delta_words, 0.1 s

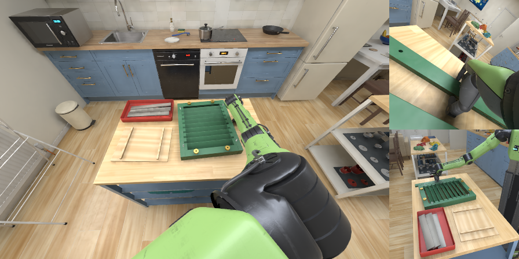R 309 663 586, 1 100 0, 99 -1 12, 29, tips 16 16 107, 16 78 108, 6 43 74, -10 40 66. Base. Head -35 52. Camera 664, 0 79 62, 100 0 0

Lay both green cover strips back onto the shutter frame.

R right 0 tipaway 0 close 7t501505499i501495500m500500500r500500501 B500500500 E500500
